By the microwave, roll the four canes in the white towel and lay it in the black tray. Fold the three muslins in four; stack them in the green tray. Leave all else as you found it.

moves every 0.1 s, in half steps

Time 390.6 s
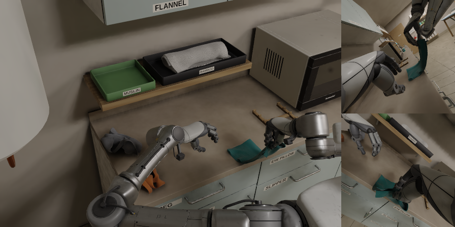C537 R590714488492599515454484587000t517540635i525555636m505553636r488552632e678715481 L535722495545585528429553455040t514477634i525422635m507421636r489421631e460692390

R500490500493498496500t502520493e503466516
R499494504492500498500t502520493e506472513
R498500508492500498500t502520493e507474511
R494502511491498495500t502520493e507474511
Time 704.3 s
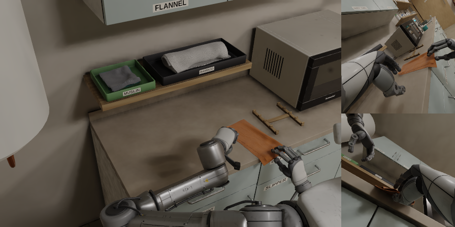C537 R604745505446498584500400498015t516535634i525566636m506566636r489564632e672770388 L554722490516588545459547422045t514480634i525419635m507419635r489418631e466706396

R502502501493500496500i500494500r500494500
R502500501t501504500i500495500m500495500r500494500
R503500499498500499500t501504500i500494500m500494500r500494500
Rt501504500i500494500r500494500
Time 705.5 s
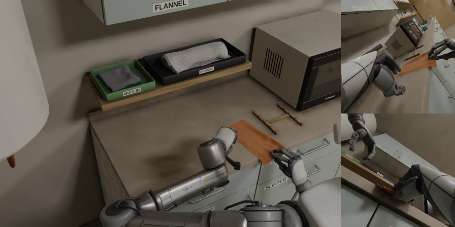C537 R604746505446503584498400502000t517541636i527554636m507556637r489552632e672770387 L554722490516588545459547422045t514480634i525419635m507419635r489418631e466706396

Rt503523492
Rt503523492
Rt503523492i497487495
Rt503522492
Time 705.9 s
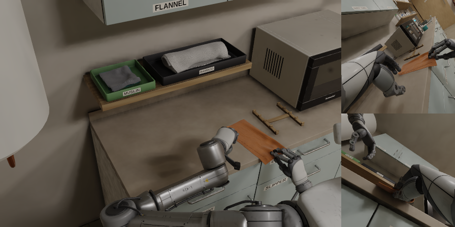C537 R604746505446503584498400502000t517541636i526555636m507556637r489552632e672770387 L554722490516588545459547422045t514480634i525419635m507419635r489418631e466706396

R503498499498500499500t503522492
R503494499495500496500t503522492m499491496
R503490497491500495500t503523492
R503482497484500491500t503523492
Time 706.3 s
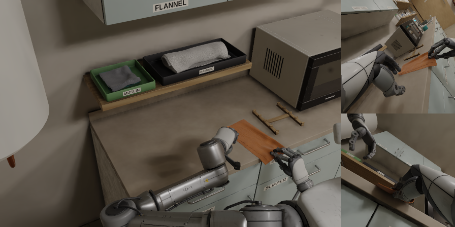C537 R604745505446509584495400507000t517541636i527554636m507556637r489552632e672770386 L554722490516588544459547422045t514480634i525419635m507419635r489418631e466706396

R503476497477500486500t503523492
R504470495472500483500t503523492
R504468493471500480500t503523492
R504466493469500479500t503523492
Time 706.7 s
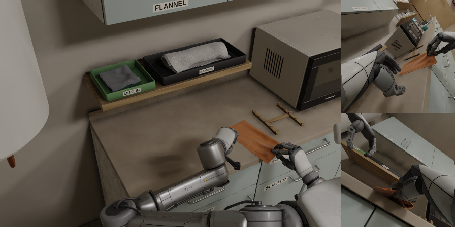C537 R605741505448529580484404524000t517541636i527554636m508556637r489552632e670770382 L554722490516588545459547422045t514480634i525419635m507419635r489418631e466706396

R506466496467500479500t503523492
R506466496467500479500t503523492
R506468496469500479500t503523492e492504546
R504468493470502482500t503523492e505502563
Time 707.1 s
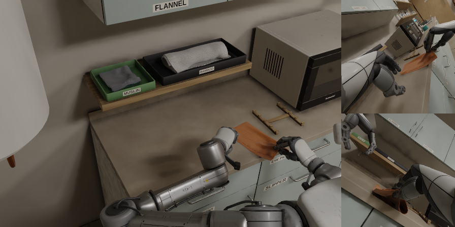C537 R606734503455557569469418547000t517542636i527554636m508556637r489552632e668771388 L554722490516588545459547422045t514480634i525419635m507419635r489418631e466706396

R504466493472502483500t503523491e521500580
R507464492470502482500t503523491e526494601
R507462492468500481500t503523491e527486620
R507460490467500479500t503523492e522474635
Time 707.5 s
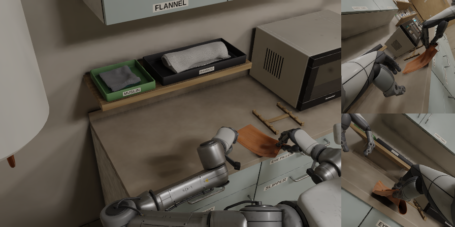C537 R607729502463573557461432562000t517542636i527554636m507556637r489552632e672769408 L554722490516588545459547422045t514480634i525419635m507419635r489418631e466706396

R507460490467500479500t503523492e517462644
R507460490469502479500t503523492e507452641
R507460490469502479500t503523492e487450626
R507462490470500482500t503523492e472448608
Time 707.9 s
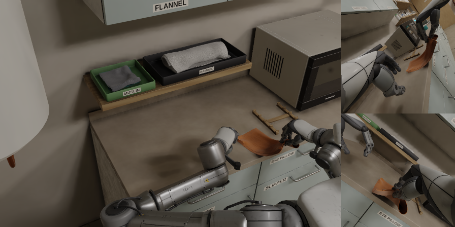C537 R609720499477590537452456576000t517542636i527554636m507556637r489552632e673761435 L554722491515588545459547422045t514480634i525419635m507419635r489418631e466706396

R506466489474500483500t503523492e482446597
R505472491478500484500t503523491e493448586
R506476494483502488500t503523491e490456564
R506484496488500492500t503523491
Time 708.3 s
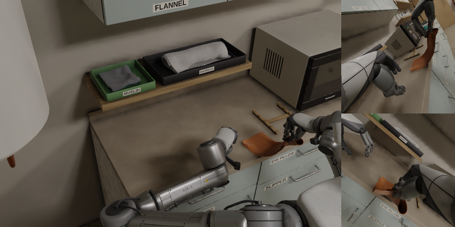C537 R610716497486596524450472582000t517542636i527554636m507556637r489552632e670751452 L554722490516588544459547422045t514480634i525419635m507419635r489418631e466706396

R504490495491500495500t503523492
Rt503523492
Rt503523492
R503498499t503523491
Rt503523491
Rt503523491
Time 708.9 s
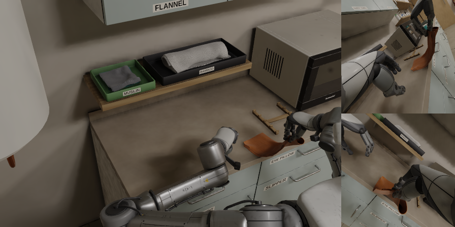C537 R610715496488597521449476582000t517542636i527554636m507556637r489552632e668749455 L554722490516588544459547422045t514480634i525419635m507419635r489418631e466706396

R501496498498500499500t503523492e513490513
R501494498494500498500t503523492e533474529
R500490500493500496500t503523492e559450551
R502488501489500494500t503523492e575432560
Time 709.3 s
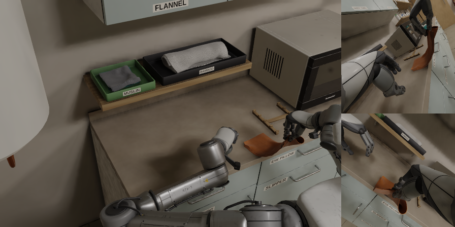C537 R610714496490598518449479583000t517542636i527554636m507556637r489552632e674743460 L554722490516588545459547422045t514480634i525419635m507419635r489418631e466706396

R503488499487500494500t503523491e567428559
R503488499487500494500t503523491e549432549
R501488498487500494500t503523491e535440541
R503486499487500494500t503523492e524448531
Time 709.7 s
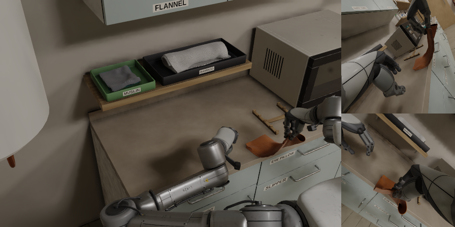C537 R610712496495599510448489585000t517542636i527554636m507556637r489552632e685729471 L554722490516588544459547422045t514480634i525419635m507419635r489418631e466706396

R503490499491498495500t503523492e515466519
R503492499494498498500t503523492e509480511
R503496499498500499500t503523492
Rt503523491
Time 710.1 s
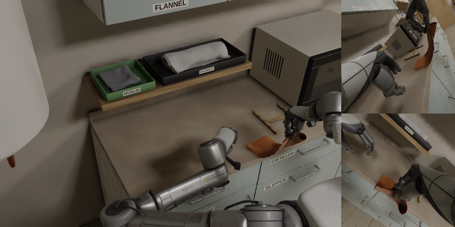C537 R610711496498600505447495585000t517542636i527554636m507556637r489552632e687724474 L554722490516588544459547422045t514480634i525419635m507419635r489418631e466706396

Rt503523491
Rt503523491
Rt503523492
Rt503523492
R501500498t503523492
R497500501498500499500t503523492e507490504
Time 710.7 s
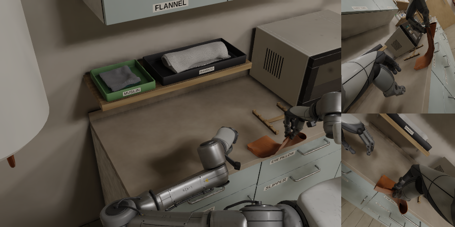C537 R610711496498600505447495585000t517542636i527554636m507556637r489552632e687724474 L554722490516588544459547422045t514480634i525419635m507419635r489418631e466706396

R496502505t503523491e513482506
R494504513496500499500t503523491e514478509
R493508517495500496500t503523491e512478510
R491508520493500496500t503523492e514468515
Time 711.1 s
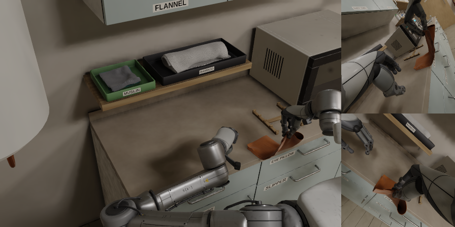C537 R608712499500600502447499585000t517542636i527554636m507556637r489552632e689720476 L554722490515588545459547422045t514480634i525419635m507419635r489418631e466706396

R489510522493500496500t503523492e518462516
R488510524493500496500t503523492e518458516
R488510524491500495500t503523492e513456517
R488512525489500494500t503523492e509456518
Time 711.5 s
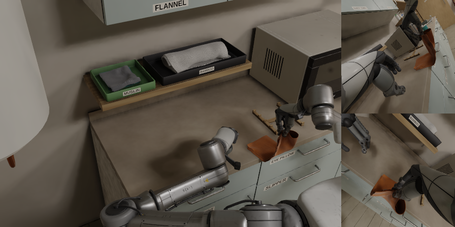C537 R606715504504600495447506585000t517542636i527554636m507556637r489552632e692711480 L554722490515588545459547422045t514480634i525419635m507419635r489418631e466706396

R485514527489500494500t503523491e505456518
R485516529487500494500t503523491e500454519
R484518531487500494500t503523491e495458517
R484518531485500493500t503523492e481472515
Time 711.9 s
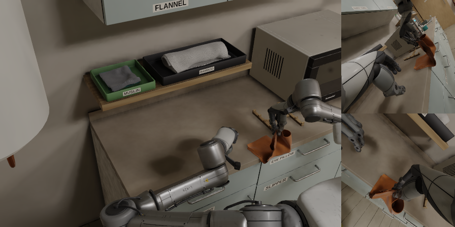C537 R602719510510599486448517584000t517542636i527554636m507556637r489552632e692701484 L554722490515588545459547422045t514480634i525419635m507419635r489418631e466706396

R483520526485500493500t503523492
R486522523486500491500t503523492
R489520522488498492500t503523492
R488520519488498492500t503523492
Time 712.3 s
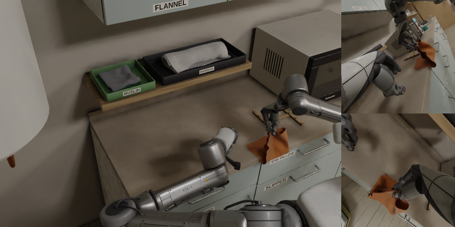C537 R599724515516596475449529581000t517542636i527554636m507556637r489552632e686699486 L554722490515588544459547422045t514480634i525419635m507419635r489418631e466706396

R489522520488498492500t503523491
R489524520490498493500t503523491
R490526518493500496500t503523491
R490528518496500499500t503523492
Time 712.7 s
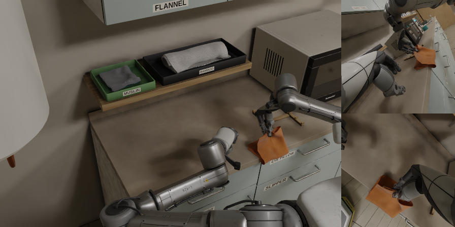C537 R597728519521593469450537578000t517542636i527554636m507556637r489552632e680699487 L554722490515588544459547422045t514480634i525419635m507419635r489418631e466706396

R491530516498500499500t503523492
R493532515t503523492
R492530512t503523492
R495524509504500501500t503523492
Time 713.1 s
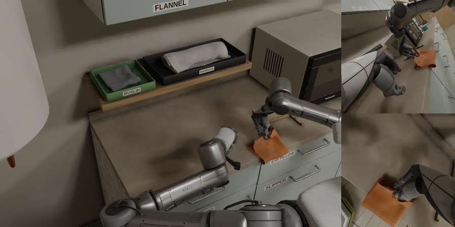C537 R595736522521592468450539578000t517542636i527554636m507556637r489552632e677701487 L554722490516588544459547422045t514480634i525419635m507419635r489418631e466706396

R498520506507500504500t503523491
R499518502510500507500t503523491
R499516502512500508500t503523491
R499514502512500508500t503523492
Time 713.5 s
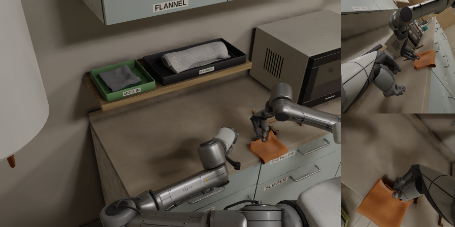C537 R594740524517595475448531580000t517542636i527554636m507556637r489552632e679705485 L554722490516588544459547422045t514480634i525419635m507419635r489418631e466706396

R500512500512500508500t503523492
R502506501509500505500t503523492
R503504499505500504500t503523492
Rt503523491
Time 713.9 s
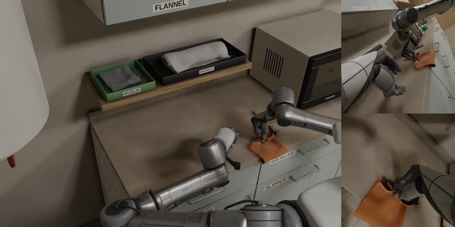C537 R594742524513597480447524581000t517542636i527554636m507556637r489552632e681708484 L554722490516588545459547422045t514480634i525419635m507419635r489418631e466706396

R501500498502500501500t503523491
Rt503523492
Rt503523492
Rt503523492
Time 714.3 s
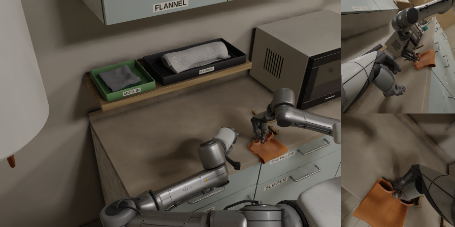C537 R593742524514597480448524582000t517542636i527554636m507556637r489552632e682708484 L554722490516588544459547422045t514480634i525419635m507419635r489418631e466706396

Rt503523492
Rt503523492
Rt503523492
R501498498503500503500t502517494i496492497m499495497r500502500
R500498500507500504500t501511497i497496499m499496498
R502498501510500507500t500502498i499503499m499502498r500506500
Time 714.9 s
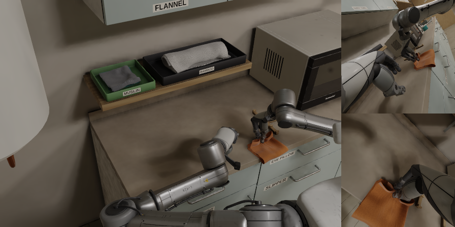C537 R593741524512598482447521582000t517542636i526555636m507556637r489553632e682708484 L554722490516588544459547422045t514480634i525419635m507419635r489418631e466706396

R502500501514500509500t501505498i499500499m499499498r500502500
R499500502517500512500t500502499i499502499m499501498r500505500
R499498502517500512500t500502499
R500498500516500509500t500498499i498504499m500504499r500506500
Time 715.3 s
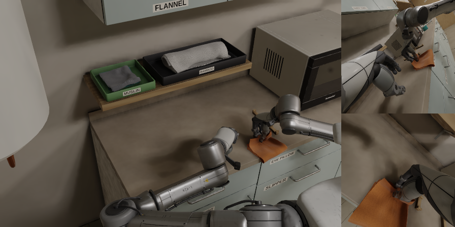C537 R592741526504600495446507584000t517543635i525559636m506558635r489558632e686712481 L554722490516588544459547422045t514480634i525419635m507419635r489418631e466706396

R498498499516500509500t500500499i499502499m500502499r500502500
R497498501516500509500t499496499i499505499m501505500r500504500
R499496502515500511500t500497500i500502500m500503500
R499494502515500511500t499494501i501505501m500505501r500506500
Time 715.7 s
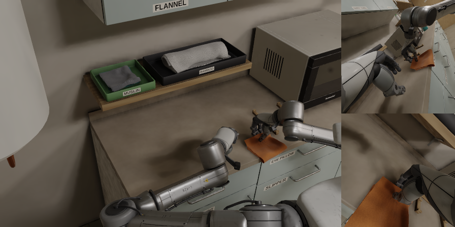C537 R592741527497600506446493584008t517539634i524563635m506563635r489563632e689716479 L554722490516588544459547422045t514480634i525419635m507419635r489418631e466706396

R500494500516500509500t499496501i501502501r500504500
R498494499516500509500t499494500i501505500m500505500r500506500
R500494500514500509500t500499500i500501500m500501500r500501500
R500494500512500508500t499496500i500504500m500504500r500503500
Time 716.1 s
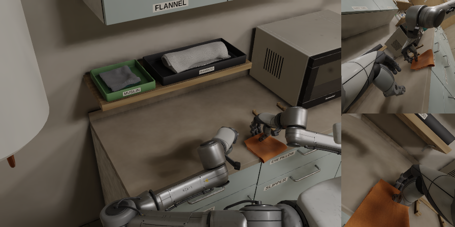C537 R591740528491598516447481583017t516534634i525567635m506567635r489568632e691720476 L554722490516588544459547422045t514480634i525419635m507419635r489418631e466706396

R500496500510500507500t500498500i500501500m500501500r500501500
R500498500507500504500t499495500i500505500m500505500r500505500
R500496500505500504500t499493500i500507500m500507500r500507500
Rt498491500i500510500m500510500r500510500
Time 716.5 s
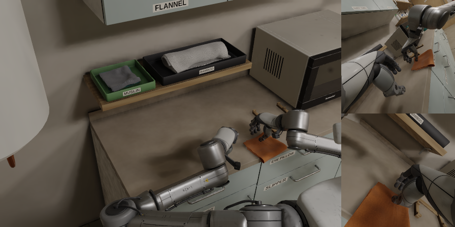C537 R590739528487597521448475582029t515528634i525573635m506573635r489574632e692722474 L554722490516588544459547422045t514480634i525419635m507419635r489418631e466706396

Rt498489500i500511500m500511500r500511500
hold
hold
hold
hold
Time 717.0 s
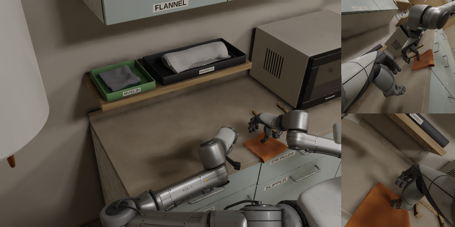C537 R590739528487597521448475582047t513519634i525582635m506582635r489583632e692722474 L554722490516588544459547422045t514480634i525419635m507419635r489418631e466706396

R499498497495500496500e494486511
R496498499490500493500
R493498502481502488500
R491500501473502485500
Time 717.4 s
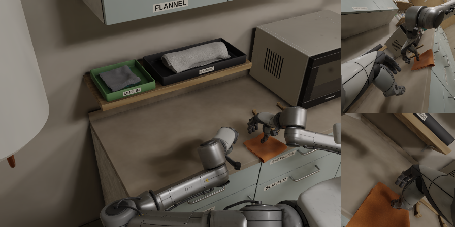C537 R590740528492599514447484583048t513519634i525582635m506583635r489583632e690718477 L554722490515588545459547422045t514480634i525419635m507419635r489418631e466706396

R489498503470502482500
R487498500470500482500t500501500i500499500m500499500r500499500
R489500501472500483500
R492500499474502483500
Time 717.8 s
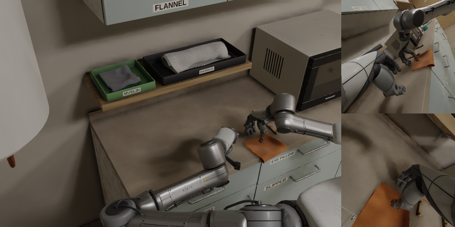C537 R588740528504600495447506585047t513519634i525582635m506582635r489583632e681711483 L554722490515588545459547422045t514480634i525419635m507419635r489418631e466706396

R494502500479502487500
R495502496482500490500
R499504496488500492500
R501502496492500493500
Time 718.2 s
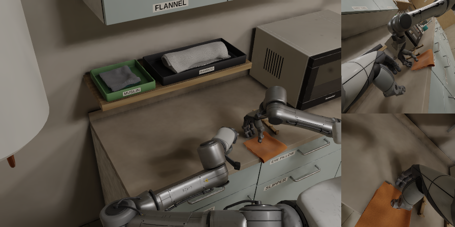C537 R587741527513597479449525582046t513520634i525582635m506582635r489582632e674707485 L554722490516588545459547422045t514480634i525419635m507419635r489418631e466706396

R502502492
R505498491
R507498490
R508500488
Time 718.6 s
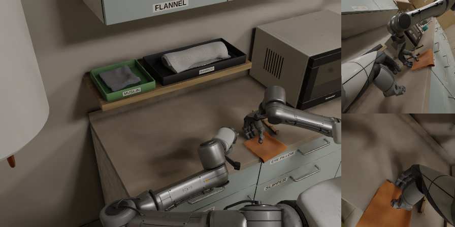C537 R587742526515596477450527582046t513520634i525582635m506582635r489582632e674707485 L554722490516588545459547422045t514480634i525419635m507419635r489418631e466706396

R508500488
R509498486
R510498488
R507498490
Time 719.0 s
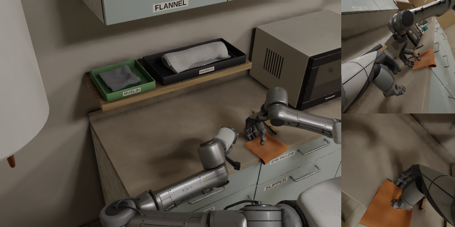C537 R589742523515596477450527582046t513520634i525581635m506582635r489582632e676708485 L554722490516588544459547422045t514480634i525419635m507419635r489418631e466706396

R507500492
hold
R504498495
R503498497
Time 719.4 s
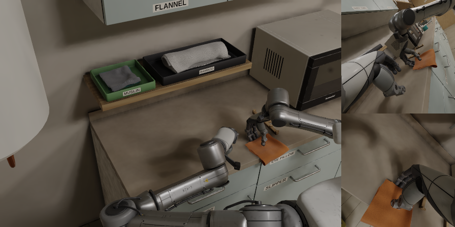C537 R589742522515596477450527582046t513520634i525582635m506582635r489582632e677708485 L554722490516588545459547422045t514480634i525419635m507419635r489418631e466706396

hold
hold
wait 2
R502494501501500503500 L503498497r500499500
R501486504503498503500 L506498496501498498500t500501500m500499500
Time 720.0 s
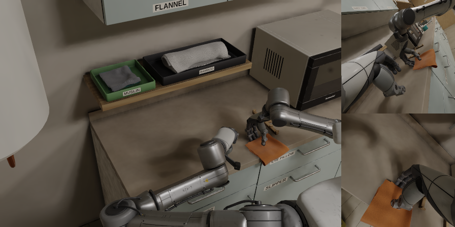C537 R589741522515596477449527582046t513520634i525581635m506582635r489582632e677708485 L554722490516588545459547422045t514480634i525419635m507419635r489418631e466706396

R500476506505498504500 L506498494501496498500
R499470508507496504500 L507498492503494499500i500499500
R501464511509496505500e506480506 L509498490502494501500
R500462513509496505500 L512500489502494501500r500499500
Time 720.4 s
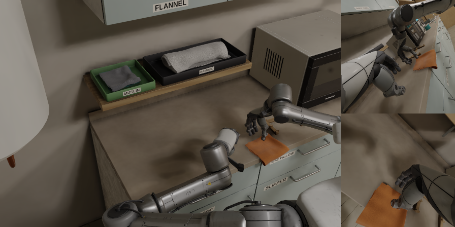C537 R589735525512598483446521582046t513520634i525581635m506582635r489582632e678705485 L555722489515588546462548421047t513481634i525418635m507418635r489418631e467709396

R504460514506494506500 L512500489504492499500
R506460514504492508500 L512500489504492499500t500501500i500499500m500499500
R510456516503490509500 L514500490504490499500
R512454516503490509500 L518500491504490499500
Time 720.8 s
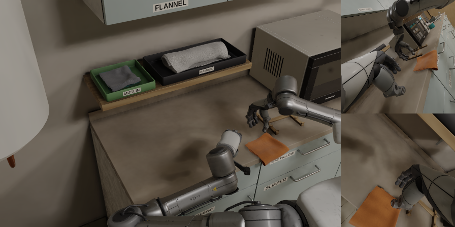C537 R590727529507599487440515579046t513520634i525581635m506582635r489582632e680702486 L557722487512586550468551420048t513481634i525417635m507417635r489417631e470715397

R515450518503490509500 L524502491505490497500
R515448518503490509500 L526502491507488498500
R517446518503488509500 L530504491507486498500
R519444521503488509500 L534506492507486498500t500501500r500499500
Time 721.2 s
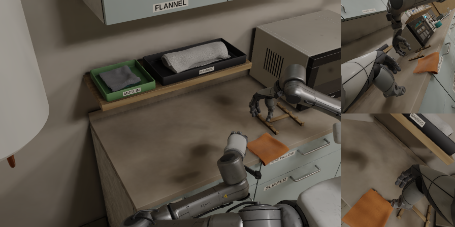C537 R592717532502599489434510575046t513520634i525581635m506582635r489582632e684697487 L562723486510584554475554420048t513481634i525417635m507417635r489417631e477725400

R519444521503488511500 L537508495509486499500
R517444520505488512500 L537510495509484499500i500499500m500499500e557554525
R517444518505488510500 L539510496509484499500e562552524
R516446516503488509500 L543510497509484497500e566550523
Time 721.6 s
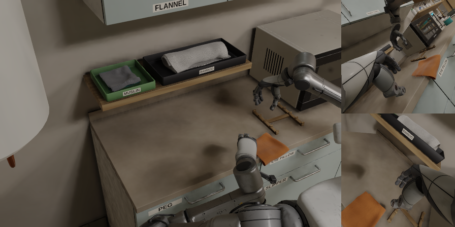C537 R595705538495600492427502568046t513520634i525581635m506582635r489582632e687693488 L570725486504580560486560421050t513482634i525416635m507416635r489416631e489736405

R512446514503488509500 L542512499509482497500
R510448516503488511500 L540512498509482497500t500501500r500499500
R508448515503488511500 L540512500509484499500
R506446514501486509500 L539512502509484499500
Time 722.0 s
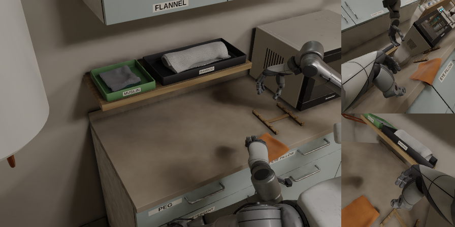C537 R597694541488599493421495561046t513520634i525581635m506582635r489582632e689688488 L578728486498575566497566425050t513483634i525416635m507416635r489415631e504746408

R504444514499486508500 L536512505509484499500
R504442514498484508500 L534512507509484499500e553522513
R504440514497484510500 L533516508511486499500e547516511
R502438513499484510500 L532516510513486500500e544514508
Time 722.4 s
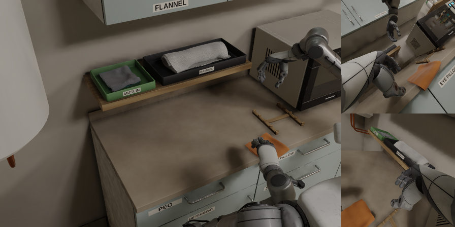C537 R598682545483598489415491552046t513520634i525581635m506582635r489582632e686681490 L585731489491570570505571430051t513483634i525416635m507416635r489415631e516752411

R502442513499484510500 L534520511512486502500e546516506
R503444511499484508500 L536522512512486502500e549514510
R501448511499486508500 L537526514514484502500
R501452511499486508500 L537526514514484502500
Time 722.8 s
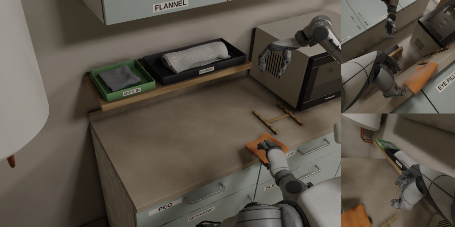C537 R598671548478597486410486542046t513520634i525581635m506582635r489582632e682674491 L593735492481563575512578438051t513483634i525416635m507416635r489415631e526755412

R501458509498488506500 L539528515514486502500
R501464504499492504500 L539530515514486502500
R499474502501494503500 L537528514514486502500
R500484500501496503500 L536526512512486502500e550500514
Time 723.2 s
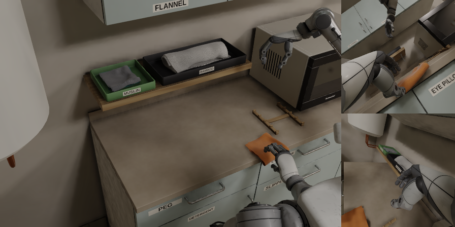C537 R598665549476596484408483536046t513520634i525581635m506582635r489582632e678669492 L600741496472555579516584448051t513483634i525416635m507416635r489415631e538757413

R498492499 L534526511510488501500
L530524512510488501500
R497498497500500500500 L524520510508490501500
L518516508506492500500
